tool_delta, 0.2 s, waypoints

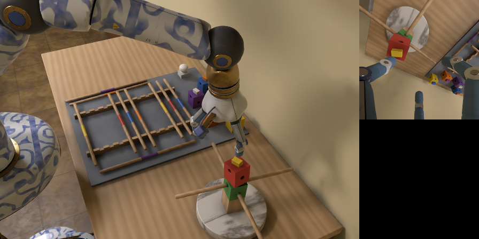R 104 572 561, 12 98 14, -44 -7 90, 94, tips 0 -55 146, 47 27 146, -48 27 146. Base. Camera 807, 0 68 73, 100 0 0

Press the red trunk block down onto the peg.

R511522506503509496501t500500500i500500500m500500500 B500500500
